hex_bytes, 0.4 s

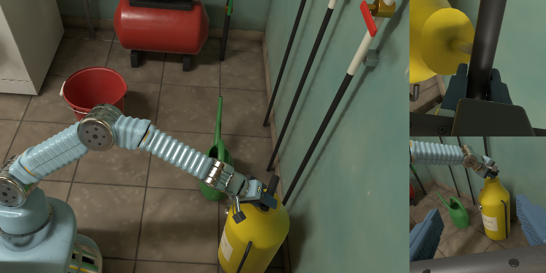R -184 778 183, 70 19 69, 71 -1 -71, 94. L 257 978 510, 74 67 -1, 64 -72 -27, 28. Camera 1509, 6 79 61, 100 -7 0

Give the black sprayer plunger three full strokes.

80080080080080080000088CA0B615800800800FFF
